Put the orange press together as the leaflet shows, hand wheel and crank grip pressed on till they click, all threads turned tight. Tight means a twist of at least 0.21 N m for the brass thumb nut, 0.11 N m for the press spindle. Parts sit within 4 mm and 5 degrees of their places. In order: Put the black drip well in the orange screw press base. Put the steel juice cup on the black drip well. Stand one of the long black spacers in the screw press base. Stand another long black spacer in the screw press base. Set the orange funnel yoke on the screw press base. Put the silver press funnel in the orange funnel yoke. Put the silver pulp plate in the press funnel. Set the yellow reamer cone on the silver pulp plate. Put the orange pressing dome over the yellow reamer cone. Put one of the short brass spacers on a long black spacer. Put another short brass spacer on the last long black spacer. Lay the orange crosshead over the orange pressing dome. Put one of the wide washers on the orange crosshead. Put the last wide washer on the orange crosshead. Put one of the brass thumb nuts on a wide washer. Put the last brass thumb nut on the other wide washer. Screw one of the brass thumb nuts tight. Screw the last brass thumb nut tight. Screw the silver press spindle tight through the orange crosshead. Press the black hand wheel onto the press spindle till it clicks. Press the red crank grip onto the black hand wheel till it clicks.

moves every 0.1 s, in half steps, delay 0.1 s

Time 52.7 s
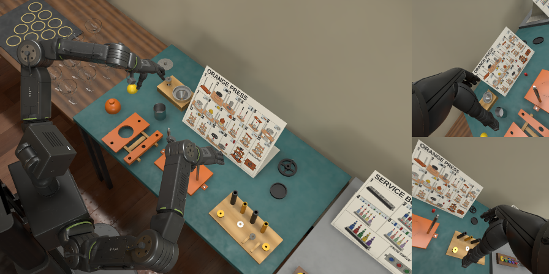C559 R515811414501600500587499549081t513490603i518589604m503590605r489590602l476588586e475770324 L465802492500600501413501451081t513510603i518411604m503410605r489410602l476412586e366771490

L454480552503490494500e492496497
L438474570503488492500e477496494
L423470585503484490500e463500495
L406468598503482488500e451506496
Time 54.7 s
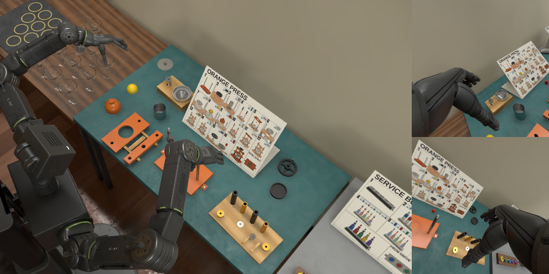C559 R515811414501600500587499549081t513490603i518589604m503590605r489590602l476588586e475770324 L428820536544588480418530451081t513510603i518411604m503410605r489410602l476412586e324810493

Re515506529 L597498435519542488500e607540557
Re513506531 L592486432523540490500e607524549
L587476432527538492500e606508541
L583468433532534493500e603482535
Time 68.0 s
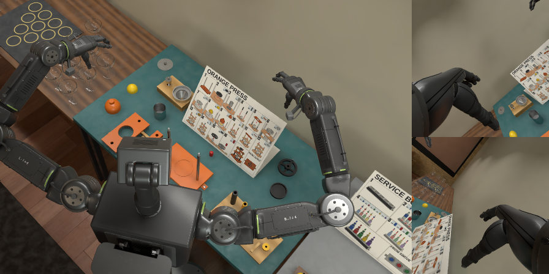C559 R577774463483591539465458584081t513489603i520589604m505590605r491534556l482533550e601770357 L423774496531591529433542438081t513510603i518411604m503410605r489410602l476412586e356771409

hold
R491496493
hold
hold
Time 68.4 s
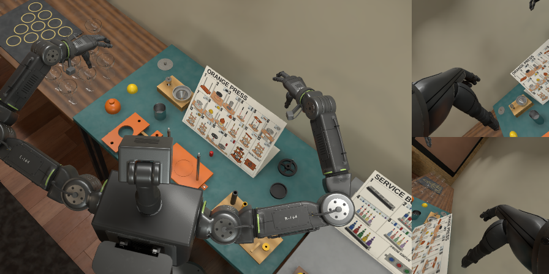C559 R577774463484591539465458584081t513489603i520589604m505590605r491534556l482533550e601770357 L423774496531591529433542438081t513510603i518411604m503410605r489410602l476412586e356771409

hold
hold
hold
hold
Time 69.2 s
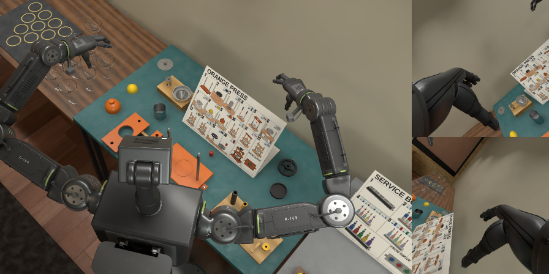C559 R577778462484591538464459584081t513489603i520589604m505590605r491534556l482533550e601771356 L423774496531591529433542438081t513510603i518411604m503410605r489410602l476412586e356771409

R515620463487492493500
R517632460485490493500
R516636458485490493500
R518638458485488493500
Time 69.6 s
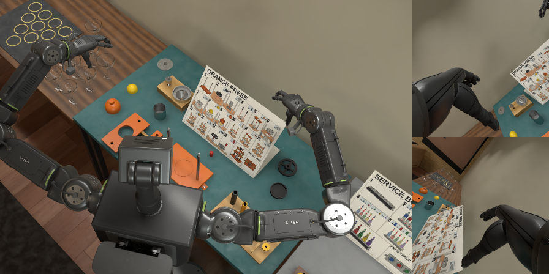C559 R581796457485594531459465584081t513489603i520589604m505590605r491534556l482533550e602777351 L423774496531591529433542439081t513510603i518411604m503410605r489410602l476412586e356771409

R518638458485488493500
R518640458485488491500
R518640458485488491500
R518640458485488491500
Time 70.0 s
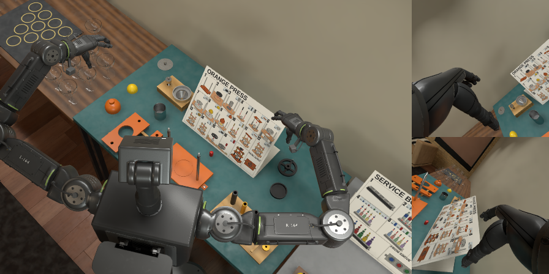C559 R584817451487596523453473584081t513489603i520589604m505590605r491534556l482533550e602781347 L423774496531591529433542438081t513510603i518411604m503410605r489410602l476412586e356771409

R518638456485490491500
R516638456485490491500
R516638456485490491500e500510524 Le511492515
R516638458487488491500e501510534
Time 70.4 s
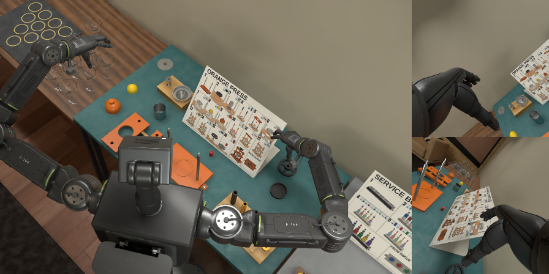C559 R587838445490598515447481583081t513489603i520589604m505590605r491534556l482533550e602784346 L423774496531591529433542438081t513510603i518411604m503410605r489410602l476412586e356771409

R518638458487488489500
R518638458487490489500
R518638456487490489500
R518638456487490489500
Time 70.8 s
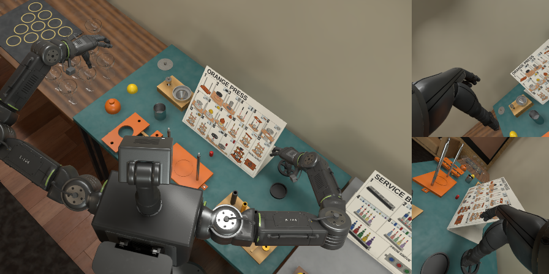C559 R591860439493599508441490580081t513489603i520589604m505590605r491534556l482533550e602786349 L423774496531591529433542438081t513510603i518411604m503410605r489410602l476412586e356771409

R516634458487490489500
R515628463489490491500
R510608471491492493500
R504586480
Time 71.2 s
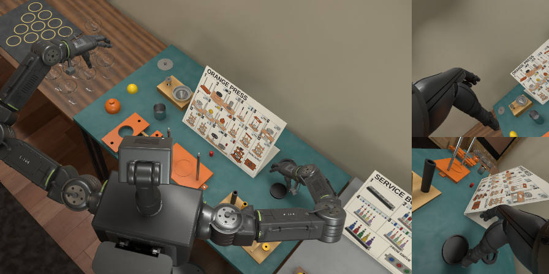C559 R594880433498600501437498577081t513489603i520589604m505590605r491534556l482533550e602791355 L423774496531591529433542438081t513510603i518411604m503410605r489410602l476412586e356771409

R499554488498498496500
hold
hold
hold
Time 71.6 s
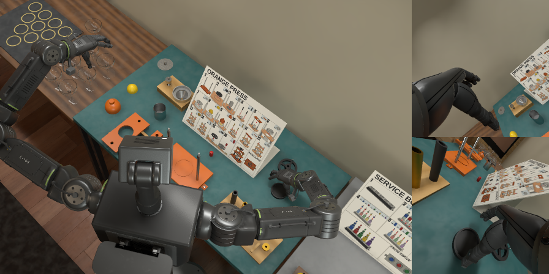C559 R595889431499600500435500576081t513489603i520589604m505590605r491534556l482533550e601795359 L423774496531591529433542438081t513510603i518411604m503410605r489410602l476412586e356771409

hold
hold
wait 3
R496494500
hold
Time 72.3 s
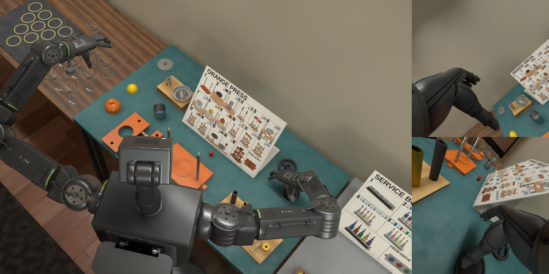C559 R595889431500600500436500576081t513489603i520589604m505590605r491534556l482533550e601796359 L423774496531591529433542438081t513510603i518411604m503410605r489410602l476412586e356771409

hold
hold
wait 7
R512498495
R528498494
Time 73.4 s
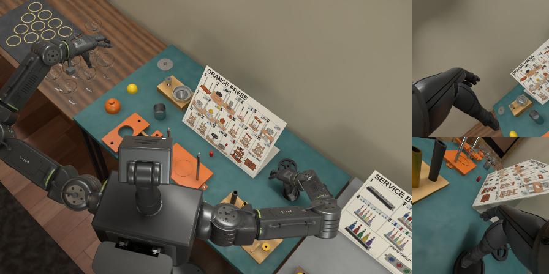C559 R595889431499600500436500576081t513489603i520589604m505590605r491534556l482533550e601795359 L423774496531591529433542438081t513510603i518411604m503410605r489410602l476412586e356771409

R551498490
R565500486e493532511
R567498488e491534511
R557500487
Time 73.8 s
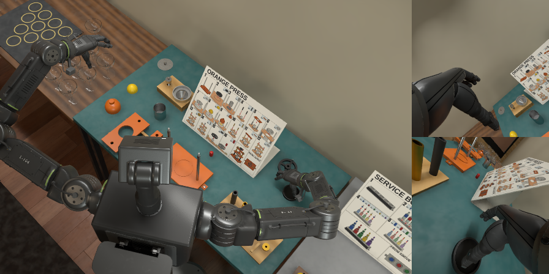C559 R603889430499600500435500576081t513489603i520589604m505590605r491534556l482533550e601797359 L423774496531591529433542438081t513510603i518411604m503410605r489410602l476412586e356771409

R537500489500502498500
hold
R506498496
hold
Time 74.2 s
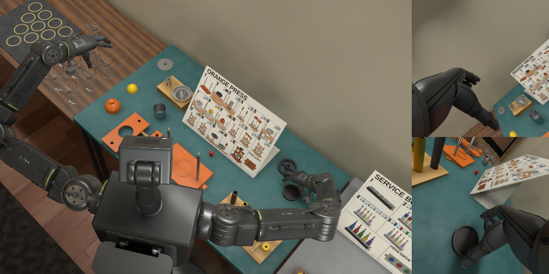C559 R609889429500600500436500577081t513489603i520589604m505590605r491534556l482533550e600799359 L423774496531591529433542439081t513510603i518411604m503410605r489410602l476412586e356771409

hold
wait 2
R496512498
R496526498e488538525
R496540496e484550527
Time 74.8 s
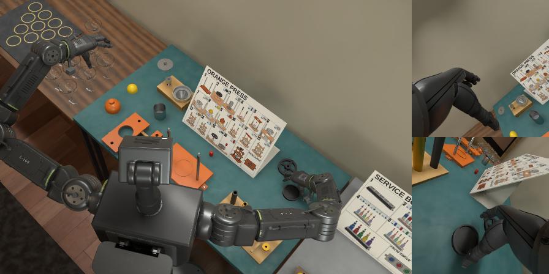C559 R609890429500600500436500577081t513489603i520589604m505590605r491534556l482533550e600799359 L423774496531591529433542438081t513510603i518411604m503410605r489410602l476412586e356771409

R498546496e480556528
R496546496e478554530
R496540496e478550526
R494526495
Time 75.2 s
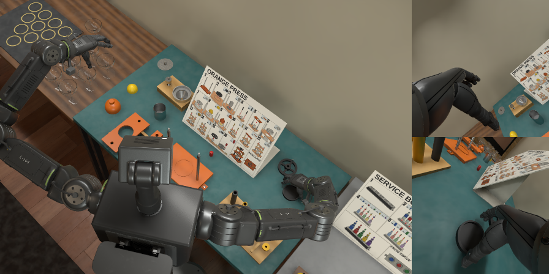C559 R609897429500600500436500577081t513489603i520589604m505590605r491534556l482533550e598805361 L423774496531591529433542438081t513510603i518411604m503410605r489410602l476412586e356771409

R494514495
hold
hold
hold
hold
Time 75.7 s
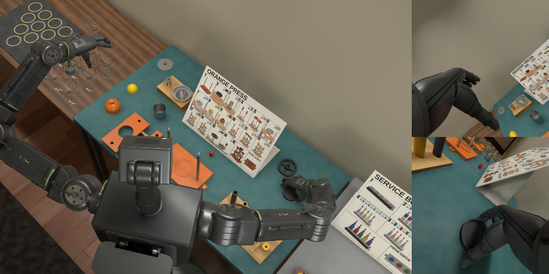C559 R609900429500600500436500577081t513489603i520589604m505590605r491534556l482533550e597808361 L423774496531591529433542438081t513510603i518411604m503410605r489410602l476412586e356771409

R496502498
R496506498
R496508498
R496510498
R496510496e485532517
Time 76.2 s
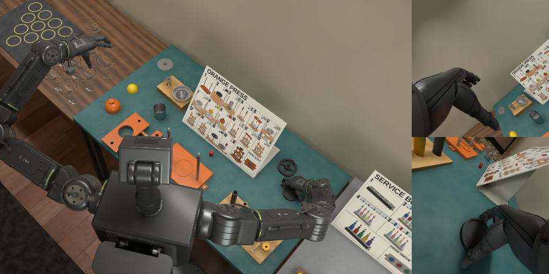C559 R609901429500600500436500577081t513489603i520589604m505590605r491534556l482533550e597809362 L423774496531591529433542438081t513510603i518411604m503410605r489410602l476412586e356771409

R496512496
R496496496e494512519
R496496496
hold
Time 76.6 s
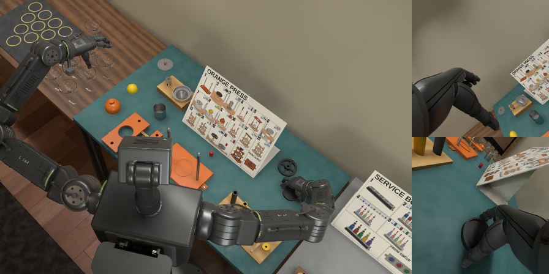C559 R609901429500600500436499577081t513489603i520589604m505590605r491534556l482533550e596811362 L423774496531591529433542439081t513510603i518411604m503410605r489410602l476412586e356771409

hold
hold
hold
R496496496500498500500t500504501i500493501m500495500
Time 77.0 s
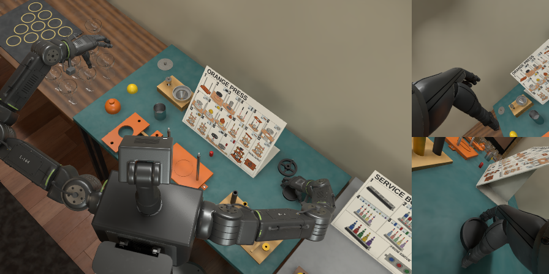C559 R609901429500600500436500577081t513489603i520589604m506590605r491534556l482533550e597809362 L423774496531591529433542438081t513510603i518411604m503410605r489410602l476412586e356771409

R496494496t500505501i500492501
Ri500493501m500495500
R496494498t500507500i500495500m500495500
Ri500495500m500495500
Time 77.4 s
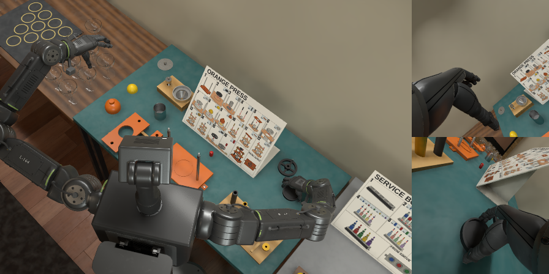C559 R609901429500600500435500576076t513494604i520581606m506584605r491534556l482533550e597809362 L423774496531591529433542438081t513510603i518411604m503410605r489410602l476412586e356771409

Rt500506500m500495500
Rt500501500i500501500m500495500
R496498496m500495500
Rt500504501i500499500m500499500
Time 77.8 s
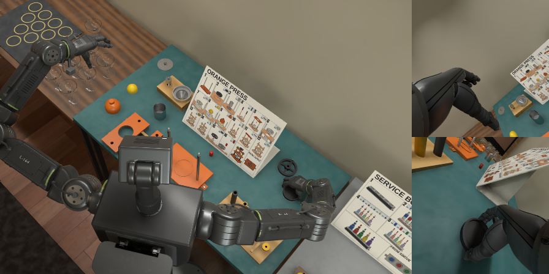C559 R609900429500600500435500576069t513498604i520579605m505579605r491534556l482533550e597809362 L423774496531591529433542438081t513510603i518411604m503410605r489410602l476412586e356771409

Rt500514501i500494500m500497500r500500499l500500499
R496494496t500523500i500489501m500492500r500500497l500500498
R496478496t501527498i499487500m500488499l501500498
R492456499500500498500t501525499r500500497l501500498
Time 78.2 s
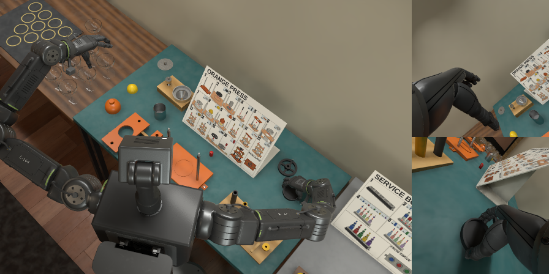C559 R609900429500600500435500576065t512501605i520578605m505579605r491533554l482533549e597809362 L423774496531591529433542438081t513510603i518411604m503410605r489410602l476412586e356771409

R477430508m500487499l501500498
R456412520500498498500r500500498
R430400530500494500500r500500498l500500498
R413392540500492500500
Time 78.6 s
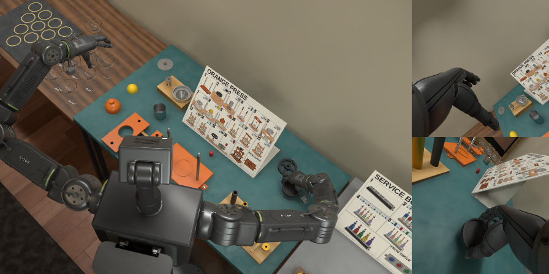C559 R606890431501600500435501576065t512501605i520578605m505578605r492533552l483533547e599803358 L423774496531591529433542438081t513510603i518411604m503410605r489410602l476412586e356771409

R401390545500492500500r500500498l500500498
R398390547500492500500
R392392547500490502500
R388398546500486502500t502525499r500501498l500501498
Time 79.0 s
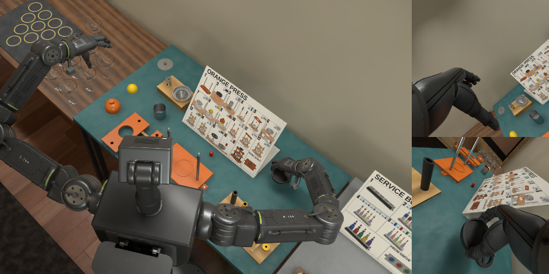C559 R592874438501600500432501573065t512501605i520578605m505578605r492533549l482533545e601796356 L423774496531591529433542438081t513510603i518411604m503410605r489410602l476412586e356771409

R379406545500482502500
R371418541500478500500
R363432538500470500500e490498567
R356446534500464500500e485502578
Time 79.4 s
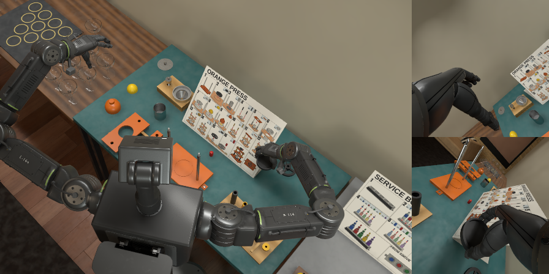C559 R574860445501600500425501567065t513501605i520578605m505578605r492534548l482534543e601793359 L423774496531591529433542438081t513510603i518411604m503410605r489410602l476412586e356771409

R350460531500458500500r500501500l500501500e478504592
R346472527500456502500
R344484525500454502500
R342492526500452502500
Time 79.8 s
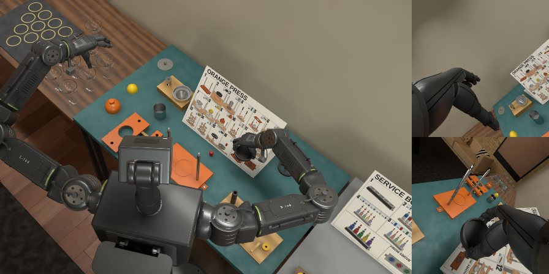C559 R552854450501600500413501549065t513501605i520578605m505578605r492535548l482535543e599793371 L423774496531591529433542438081t513510603i518411604m503410605r489410602l476412586e356771409

R344504531502452500500r499501499
R346514535502452500500
R351530541502454500500e416534620
R355546541500454502500e403540615
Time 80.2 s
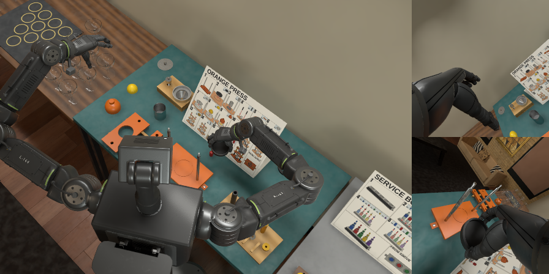C559 R529855456500600500403500526065t513501605i520578605m505578605r491536547l482535543e591797387 L423774496531591529433542438081t513510603i518411604m503410605r489410602l476412586e356771409

R364568532500452502500
R375588517502450502500
R393606493502450500500
R410620476502450500500
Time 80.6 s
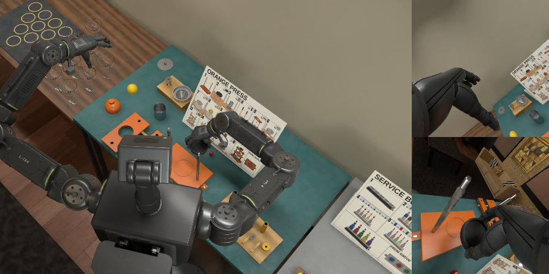C559 R509865461500600500400500501065t513501605i520578605m505578605r491536547l481535543e577803403 L423774496531591529433542438081t513510603i518411604m503410605r489410602l476412586e356771409

R425626464502452500500
R438624461502456502500e421572519
R455610468502468502500e433560512
R472590478502480500500
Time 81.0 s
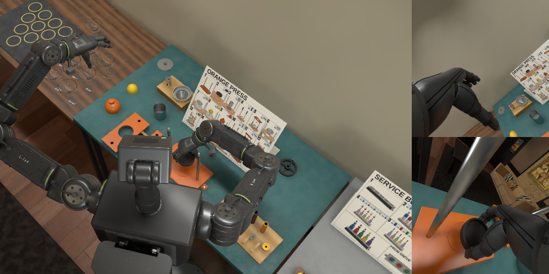C559 R498884456499600500403499476065t513501605i520578605m505578605r491536547l481535543e563814409 L423774496531591529433542438081t513510603i518411604m503410605r489410602l476412586e356771409

R485558487
R493532493
hold
hold
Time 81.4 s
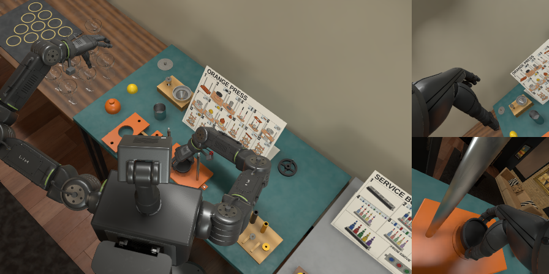C559 R496893455499600500405499470065t513501605i520578605m505578605r491536547l481535543e557820410 L423774496531591529433542438081t513510603i518411604m503410605r489410602l476412586e356771409

hold
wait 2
R500506496
R504514496500500502500
R504518496
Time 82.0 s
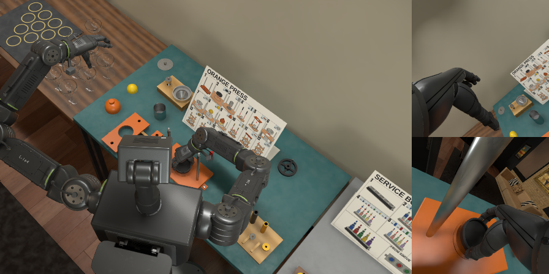C559 R496894455499600500405499470065t513501605i520578605m505578605r491536547l481535543e557820409 L423774496531591529433542438081t513510603i518411604m503410605r489410602l476412586e356771409

R502518496
R500512496
hold
hold
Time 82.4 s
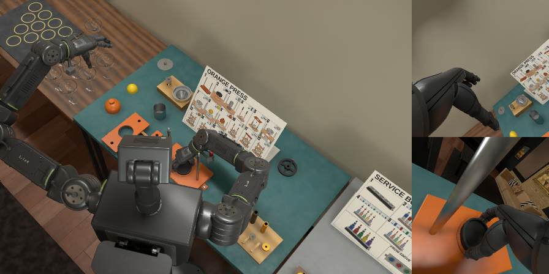C559 R496896454498600500405498470065t513501605i520578605m505578605r491536547l481535543e557822409 L423774496531591529433542438081t513510603i518411604m503410605r489410602l476412586e356771409

hold
Rt501512501i499494501m500494500
R498500498t501500500i500499500m500499500
Rt500499500i500501500m500501500
Rt500499500i500502500m500502500
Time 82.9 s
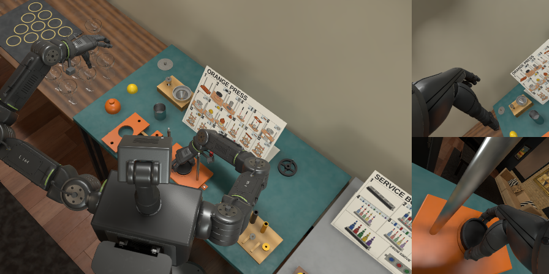C559 R496896454498600500405498470067t513499605i520578605m505579605r491536547l481535543e557822409 L423774496531591529433542438081t513510603i518411604m503410605r489410602l476412586e356771409

Rt500499500i500502500m500503500
Rt500498500i500503500m500503500
Rt499494500i500506500m500506500r500500502l500499502
Rt499494499r500499503l501498503
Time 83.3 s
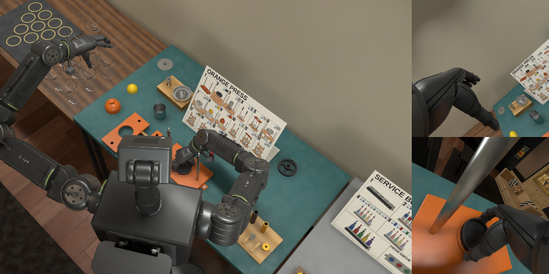C559 R496896454498600500405498470073t513496604i520582605m505582605r491536547l481535543e556822409 L423774496531591529433542438081t513510603i518411604m503410605r489410602l476412586e356771409

Rt500497500m500503500r500499506l501498505
Rl500500503
Rl500500503
Rt500501500r500500502
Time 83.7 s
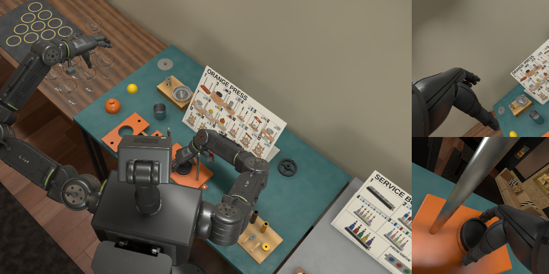C559 R496896454498600500405498470081t513492604i520586605m505586605r491535553l482533548e556822409 L423774496531591529433542438081t513510603i518411604m503410605r489410602l476412586e356771409

R500500496l501499502
hold
Rr500500501
hold
R498500496r500499501
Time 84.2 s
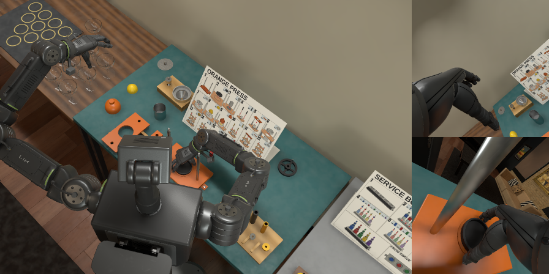C559 R497897454498600500405498470081t513493604i520586605m505586605r491534555l482532550e557822409 L423774496531591529433542438081t513510603i518411604m503410605r489410602l476412586e356771409

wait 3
Li501500500r500507501l500501501
Lm501500500r500532497l501517506
Li502500500m502500500r501553476l505544499
Lr502546460l506552476
Lr501523459l504535460
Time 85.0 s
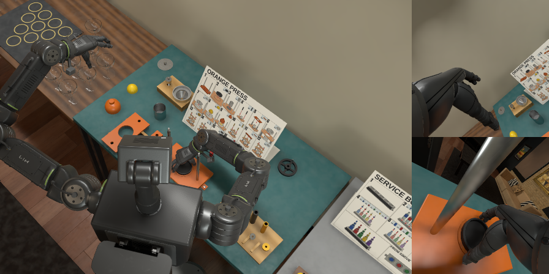C559 R496897454498600500405498470081t513493604i520586605m505586605r491533555l482532550e557822409 L423774496531591529433542438081t513510603i519411604m504410605r490444598l478433592e356771409

Lr501504476l501511469
Lr500500493l500499486
Lr500500498l500500496
R498490498 L502512500500498500500t500495501i500505501m500505500r500500498l501500497
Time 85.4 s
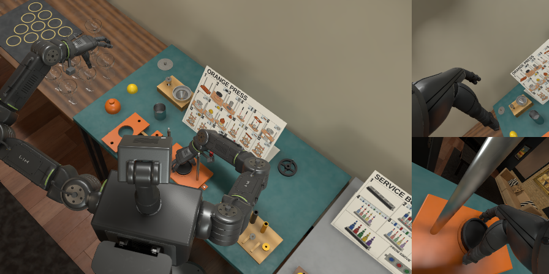C559 R496897454498600500405498470081t513493604i520586605m505586605r491533555l482532550e557822409 L423774496531591529433542438081t513511603i520411604m505410605r491467558l482467553e356771409

R498472498 L510530505498496502500
R508450497500506500500 L523560514494490504500m500505500
R524430500500516504500 L538590523491484507500t500490502i500505501m500503501l500500499
R548416502499526506500 L549614528489480509500t500499500i500501500m500501500
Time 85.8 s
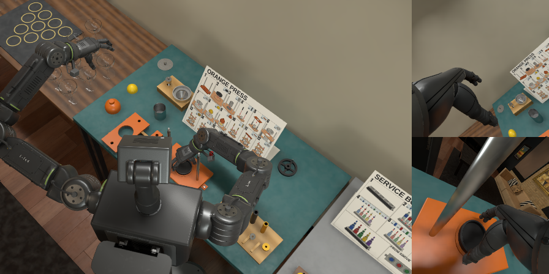C559 R497892454498600501404498471081t513493604i520586605m505586605r491533555l482532550e558820409 L425779498529592528435540436077t513505604i520416605m505416605r491467556l482467550e356771409

R570410502499536510500e589458460 L557630531489478511500
R587406503499544512500e596454448 L559636533489478511500e550488566
R595404502499548514500 L559640535489476511500i500499500e561488575
R597404502499550514500 L559640535487476511500e569490580
